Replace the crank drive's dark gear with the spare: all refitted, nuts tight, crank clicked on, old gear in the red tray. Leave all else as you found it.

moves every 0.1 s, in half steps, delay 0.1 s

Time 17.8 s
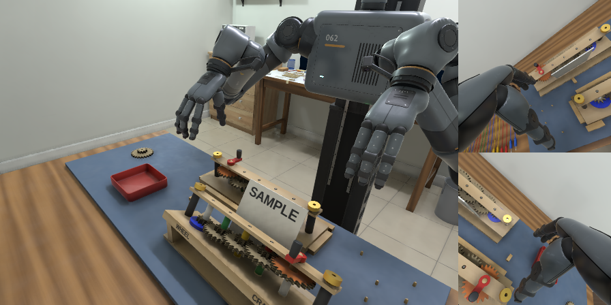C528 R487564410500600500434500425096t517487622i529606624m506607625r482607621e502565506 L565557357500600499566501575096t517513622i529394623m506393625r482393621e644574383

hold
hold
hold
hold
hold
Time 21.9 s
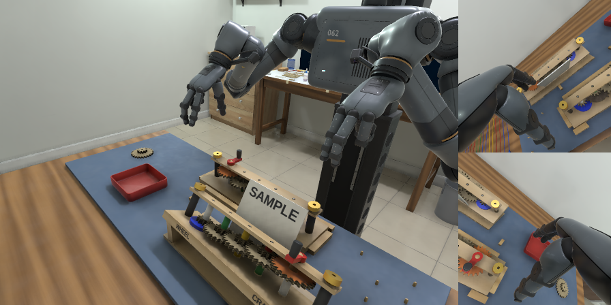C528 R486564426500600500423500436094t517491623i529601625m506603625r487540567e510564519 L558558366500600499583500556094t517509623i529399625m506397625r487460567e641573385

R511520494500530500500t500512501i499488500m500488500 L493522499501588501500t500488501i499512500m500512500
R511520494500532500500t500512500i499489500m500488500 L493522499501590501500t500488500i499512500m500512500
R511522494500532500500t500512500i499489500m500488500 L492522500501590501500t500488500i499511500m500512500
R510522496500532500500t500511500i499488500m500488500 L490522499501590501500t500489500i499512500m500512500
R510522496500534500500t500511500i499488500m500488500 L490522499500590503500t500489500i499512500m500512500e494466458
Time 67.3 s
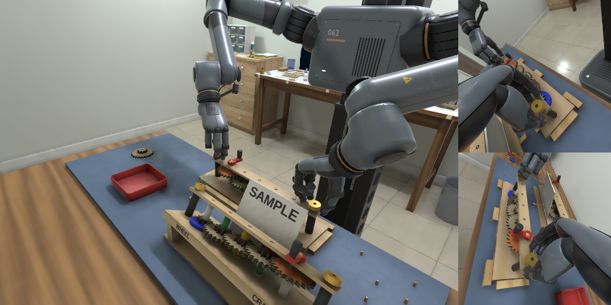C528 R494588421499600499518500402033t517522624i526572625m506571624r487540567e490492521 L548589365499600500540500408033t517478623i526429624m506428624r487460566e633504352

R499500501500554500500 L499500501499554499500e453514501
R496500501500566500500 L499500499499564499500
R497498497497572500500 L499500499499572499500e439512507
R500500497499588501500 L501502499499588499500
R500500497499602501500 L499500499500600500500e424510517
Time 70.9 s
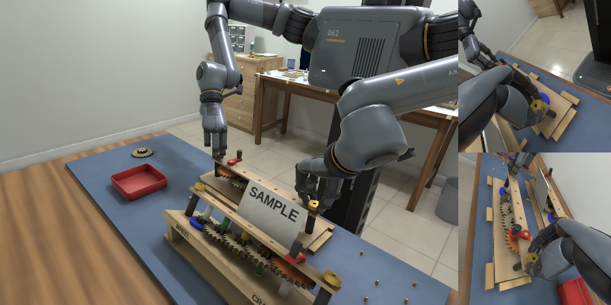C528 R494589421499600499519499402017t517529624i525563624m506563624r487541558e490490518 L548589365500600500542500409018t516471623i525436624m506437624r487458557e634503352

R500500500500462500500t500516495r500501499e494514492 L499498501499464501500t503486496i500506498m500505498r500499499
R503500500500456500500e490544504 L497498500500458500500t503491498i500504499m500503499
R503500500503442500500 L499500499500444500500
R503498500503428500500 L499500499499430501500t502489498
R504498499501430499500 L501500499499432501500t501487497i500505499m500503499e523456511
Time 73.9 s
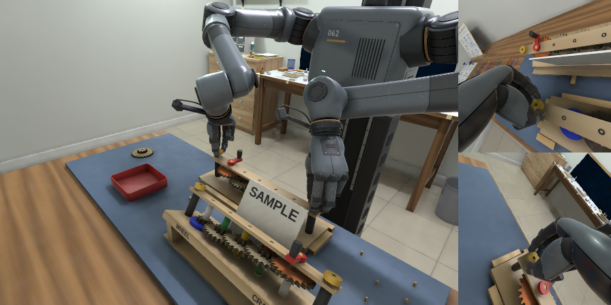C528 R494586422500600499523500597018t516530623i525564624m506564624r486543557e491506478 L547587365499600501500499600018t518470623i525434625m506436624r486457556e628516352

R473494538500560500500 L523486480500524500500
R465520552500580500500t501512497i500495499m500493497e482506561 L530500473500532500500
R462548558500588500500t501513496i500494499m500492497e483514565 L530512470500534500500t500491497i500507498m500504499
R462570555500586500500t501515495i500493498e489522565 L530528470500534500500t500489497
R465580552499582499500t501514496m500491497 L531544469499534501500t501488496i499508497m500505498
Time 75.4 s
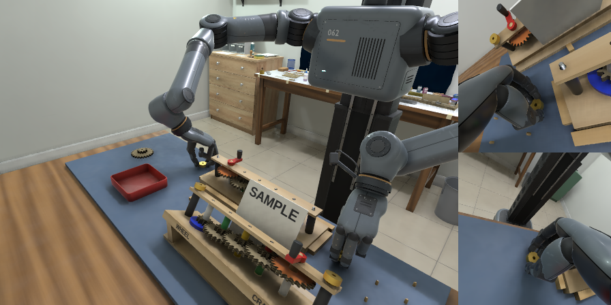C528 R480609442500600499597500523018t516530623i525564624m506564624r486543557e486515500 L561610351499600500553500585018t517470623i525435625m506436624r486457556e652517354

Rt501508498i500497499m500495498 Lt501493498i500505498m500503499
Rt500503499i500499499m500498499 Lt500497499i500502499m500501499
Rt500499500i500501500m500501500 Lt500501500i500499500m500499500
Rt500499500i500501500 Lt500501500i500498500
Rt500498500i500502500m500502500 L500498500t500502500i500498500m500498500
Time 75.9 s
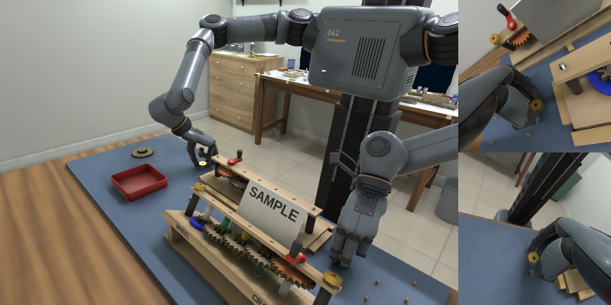C528 R480609442500600499597500524020t516528623i525565624m506565624r486543557e486515500 L561610351499600500553500585020t517471623i525434625m506435624r486457556e652517354

R500486500t500498500i500503500m500502500 L500486500t500502500i500498500m500497500
R500472500499504501500t500495500i501505500m500505500r500500501 L499468499t500505500i500495500m500494500r500500501
R497460503499528501500t500490500i501510500m500510500r500499505 L494444506t500511500i501490500m500490500r500501505
R494458506500556500500t500490500i501509500m500510500r500497506 L487422516500502500500m500491500
R492460506499576499500r500498507e503466562 L480410523500504500500r500501505
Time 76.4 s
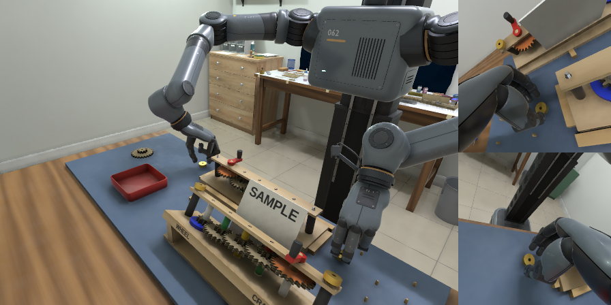C528 R480603442499600499600501509036t516521623i526573624m506573624r487542559e486511508 L560601352499600500553500585037t517479623i526426625m506426624r487458559e654511355

R492468506499582499500r500499505 L473410527500504500500r500501505
R490470504499582499500r500500504 L458438542501506499500r500501505
R490472504499582499500 L442470561501510499500r500501504e441502486
R490472504499582499500 L432490571499512499500
R492472506499582499500 L429498571499510499500
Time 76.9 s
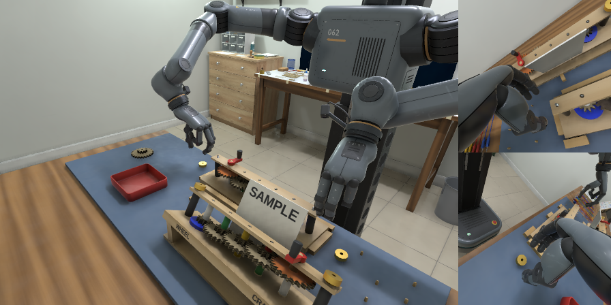C528 R477594443499600499578500438045t516516623i526577624m506578624r487540566e490501526 L549584364499600501559500581044t516483623i526422625m506423624r487460566e644509352

R492470506499582499500 L431500572500510500500
R492470506500580500500 L432498574501512501500e411520502
R493474507500572500500 L435500568501512501500e418516506
R496478504499564501500e528474537 L441500562500510500500e424514511
R497484503497548500500 L439500564500510500500e422512516
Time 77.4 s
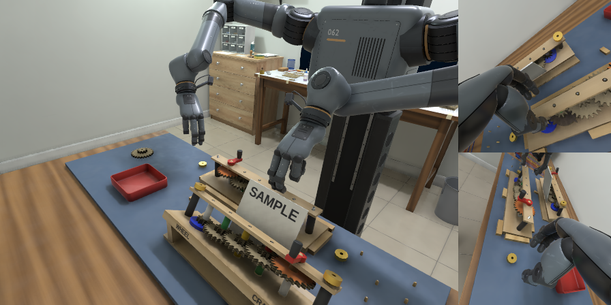C528 R475587445499600500517500402045t516516623i526577624m506578624r487540567e498493540 L531585383500600501567499574045t516484623i526422625m506423624r487460567e621515353

R499488499497528500500 L435498568500510503500
R500496500500514500500 L441504562500510503500
L453512547500508500500
L470512530
L486508517
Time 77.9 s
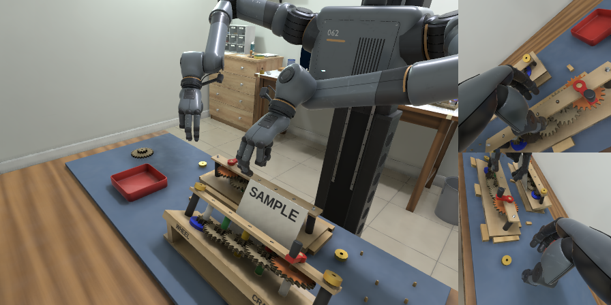C528 R474585445499600499498499400045t516516623i526577624m506578624r487540567e500492542 L516586398500600501573500569045t516484623i526422625m506423624r487460567e604519359

hold
hold
L500500500
L500500500500502500500
hold
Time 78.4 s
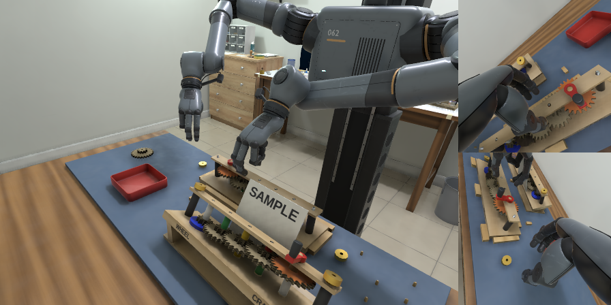C528 R475585445498600499498499400045t516516623i526577624m506578624r487540567e500492542 L515587400500600501573500569045t516484623i526422625m506423624r487460567e603520359

hold
Ri500502501m500499500 L500500500
Rt500493501i501509502m500491497
Rt500483501i501518501m500475481
Rt500476499i502523499m500469461
Rt501478498i502519498m500479461
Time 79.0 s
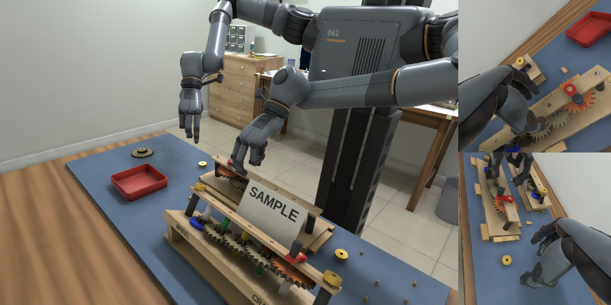C528 R474585445499600499498499400057t516501624i528595626m506552604r487540567e500492542 L515587400500600501573500568045t516484623i526422625m506423624r487460567e603520359

Rm500491474
Rm500499488
Rm500499494
Rt500499500
hold
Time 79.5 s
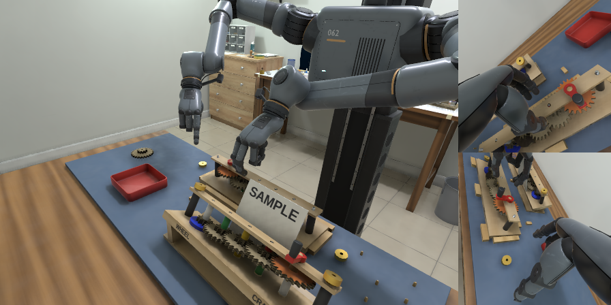C528 R475585445499600499498499400071t517487622i529604624m506544576r487540567e500492542 L515587400500600501573500568045t516484623i526422625m506423624r487460567e603520359

Rm500500499
Rt500502501i500498501
Rt499507502i499493501 L503508500
Rt500511502i499488501 L503520500
Rt500510501i499488499 L503524500e499506501
Rt500511499i499490495 L500518500
Rt500510493i499490488 L500516500
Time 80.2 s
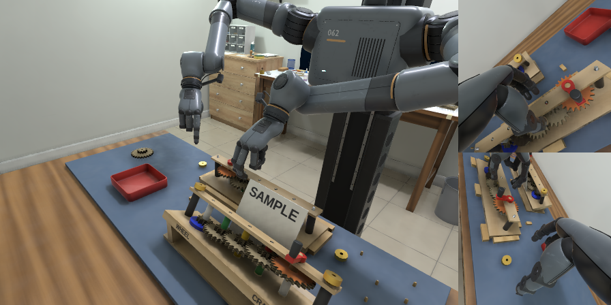C528 R475585445499600499498499400052t517498624i527590625m506544575r487540567e500492542 L516591400500600501573500568045t516484623i526422625m506423624r487460567e603521360

Rt500512488i499489485 L501516501
Rt500512486i499494491 L501510501
Rt500504493i500497495
Rt500503495 L500500500
Rt500500501i500499499
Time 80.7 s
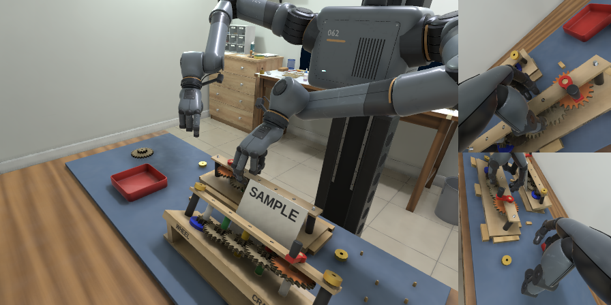C528 R475585445499600499498499400030t517514610i527577609m506544575r487540567e500492542 L516593400500600501573500568045t516484623i526422625m506423624r487460567e603522360

Rt500500498 Lt500499501i500502500m500501501
Rt500501500i500498499 Lt500493501i499507500m500507501
Rt500505499i499495498m500500498r500500498 Lt500488500i499512500m500512500
Rt500500499i500499500m500499500r500500501 Lt501497500i500501500m500502500
Rt500501499i500502501m500500501r500500501 Lt501490498i500505499m500505498r500500498
Rt500499499m500500501r500500501 Lt502482495i499508498m500508497r500500497
Lt502474492i499514497m500513496
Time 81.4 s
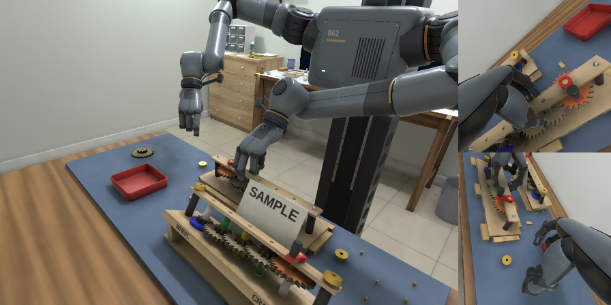C528 R474585445499600499498499400027t517516608i527576609m506544575r487540567e500492542 L516593400500600501573500568027t517474623i526430624m506430624r487460566e603522360

Lt502477493m500512496r500500497
Li499513497m500512496r500500497
Lt503477493
Lr500500497
L500492500t503476492
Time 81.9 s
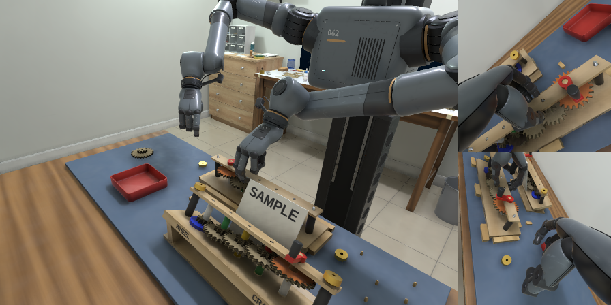C528 R475585445499600499498499400028t517516608i527577609m506544575r487540567e500492542 L516593400500600501573500568024t516473623i525432625m506432624r487460561e603522360

L500484500
L500480500r500499498
L500480500
L500486500
L501492499r500499498
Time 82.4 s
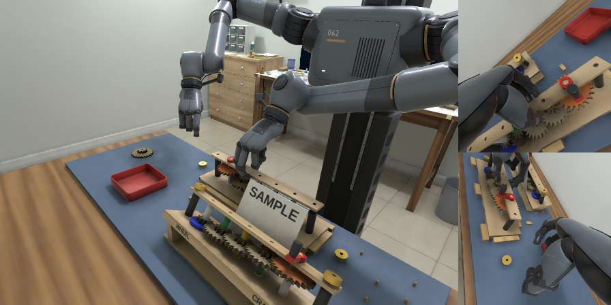C528 R475585445499600499498499400028t517516608i527577609m506544575r487540567e500492542 L516589400500600501573500568024t517473623i525432625m506432624r487459558e603521360

hold
hold
hold
L500486500
L500474500
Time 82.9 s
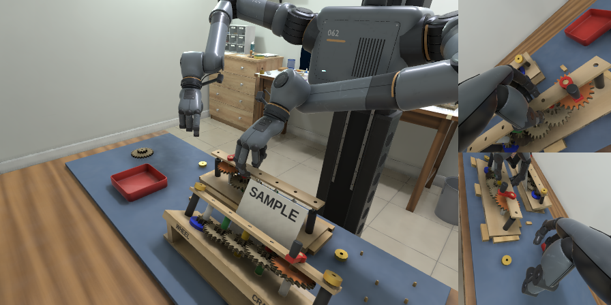C528 R475585445499600499498499400028t517516608i527577609m506544575r487540567e500492542 L516589400500600501573500568024t517473623i525432625m506432624r487458556e603520359

L500468500e500478497
L503468497
L510460476
R504500496 L518452450
R525502472 L525448429
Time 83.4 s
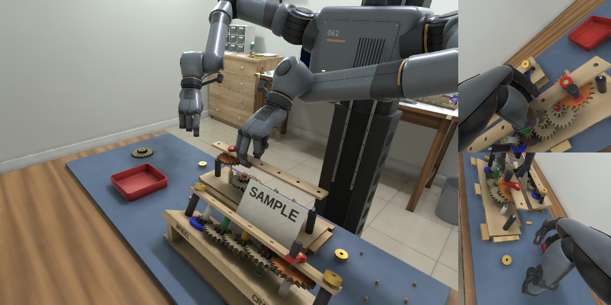C528 R474585445499600499498499400028t517516608i527577609m506544575r487540567e500492542 L517579396500600501573500568024t517473623i525432625m506432624r487458556e609514357

R548506446 L532450416e573462477
R563510428 L535454411e578460481
R566510422 L532456411e574462489
R566508422 L531464415e568470494
R566510425 L530470419e561476498
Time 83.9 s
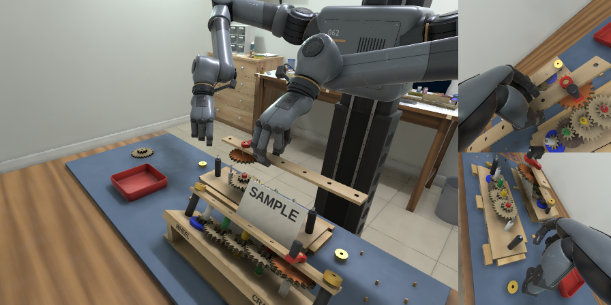C528 R488587428498600500498500400028t517516608i527577609m506544575r487540567e492498530 L525566373500600501573500568024t517472623i525432625m506432624r487458556e629504352

R566510425 L528472421e559478500
R565508424 L531472421e557480503
R565508424 L531474421e548482506
R564510428 L530474422e544482507
R547522448 L525478429e538484507
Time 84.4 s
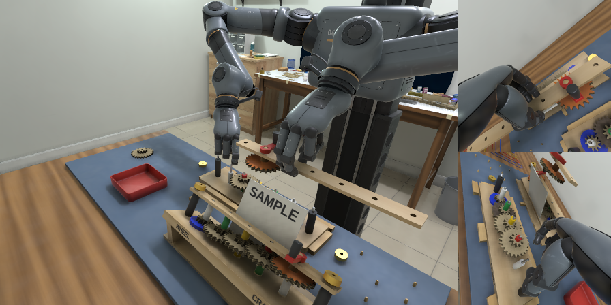C528 R506590407499600499498499400028t517516608i527577609m506544575r487540567e487508511 L533559352500600501573500568024t517472623i525432625m506432624r487458556e643499353

R527532470499500499500 L521480442499500501500
R511526486 L514486463
R504512496 L506492483
R503506500 L503496494
hold
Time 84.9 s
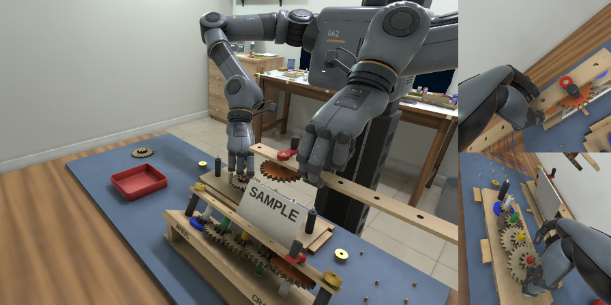C528 R512595401499600499497499400028t517516608i527577609m506544575r487540567e486514506 L537555340499600500573501568024t517472623i525432625m506432624r487458556e647497354

hold
Lt504477492r500499500
R499500501
R497510503500506500500
R496520504500512500500
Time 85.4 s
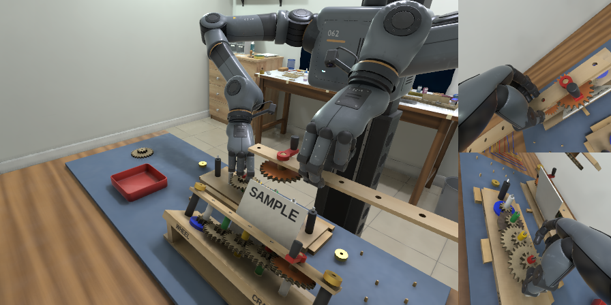C528 R511596401499600499496499400028t517516608i527577609m506544575r487540567e486515506 L537555340499600500573501568024t518472623i525432625m506432624r486457556e647497354

R497524503
R499520501
R501514501 L500500500
R500506500
R500502500
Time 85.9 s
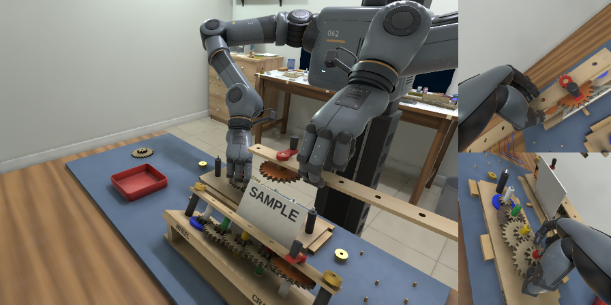C528 R511600401499600499492498400028t517516608i527577609m506544575r487540567e487519506 L537555340499600500573501568024t518472623i525432625m506432624r486457556e647497354

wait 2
Rt500506500i499494500
Rt500511500i499489500
Rt500512500i499488500
Ri499495500
R500502500t500495500
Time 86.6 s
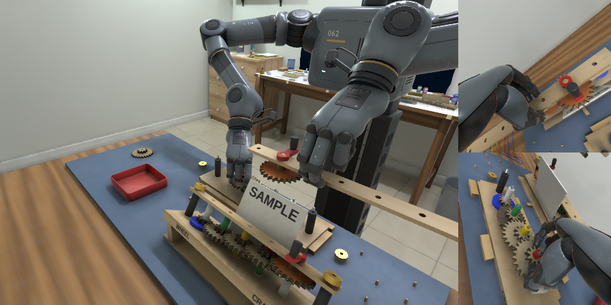C528 R511600402499600499492499400016t517523608i526567609m506544575r487540567e487519506 L537555340499600500573501568024t518472623i525432625m506432624r486457556e647497354

Rt501498499i500496498m500500499r500500499
Rt501502498i499493497m500500497r500500497
Rt501507498i499492497
Rm500500497r500500497
Rt501509497i499490496m500500497r500500497
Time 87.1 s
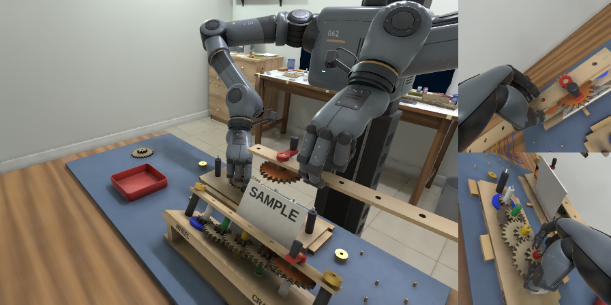C528 R511600401499600499492499400016t517523608i526566609m506544572r487540564e487519506 L537555340499600500573501568024t518472623i525432625m506432624r486457556e647497354

Rm500500497r500500497
R500500500t501508497m500500497r500500497
R499486501 Lt502477493i499513496
R500470500i499489495m500500497r500500497
R500460500t502504498i499491497m500500497
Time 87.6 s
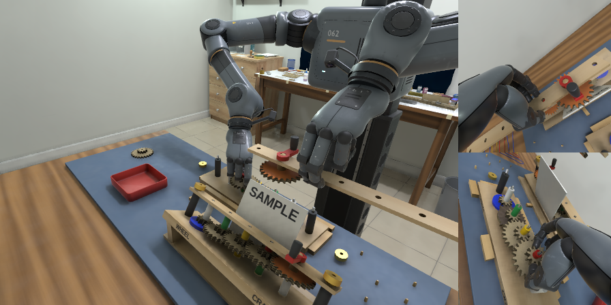C528 R511599402499600499492499400015t516524608i526566609m506544568r487540560e487517507 L537555340499600500573501568024t517472623i525432625m506432624r486457556e647497354

R500460500t502502499i500494498m500500497r500501498e499468501
R500462500m500500497e499468501
R496464501m500501498r500502499e499468504
R475472517501496501500e501466521
R449480534500492500500
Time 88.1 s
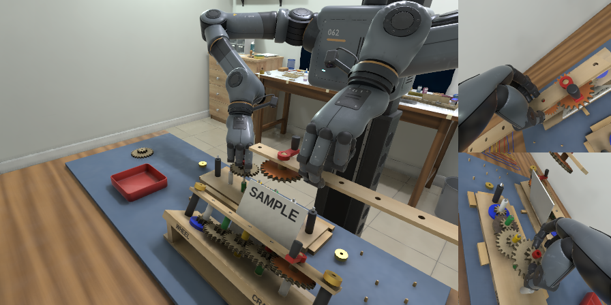C528 R510588402499600499493499400016t517523608i526566610m506545564r487542557e486509509 L537555340499600500573501568024t517473623i525432624m506432624r486457556e647497354

R429494548501488499500
R418500554500486500500
R412504557500484500500t500503498i499493497
R414506558500484500500t500504498i499492497
R414506555501486501500t500505498i499491496
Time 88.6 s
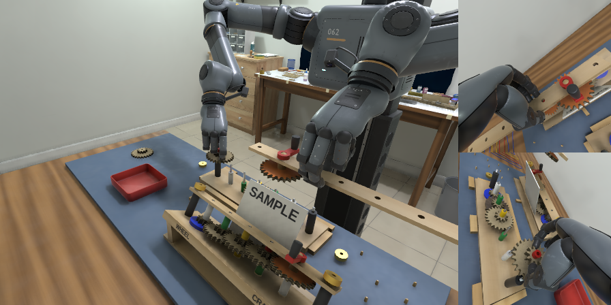C528 R490588416499600499505499400016t517524608i526566610m506545564r487542557e489498521 L537555341499600500573501568024t517473623i525432624m506432624r486457556e647497354

R415512554501486501500t501506497i499490495
R425532550500486500500t501507497i499489495
R435556545501488499500t502507497r500501499
R438570543503488500500
R442572538501488501500
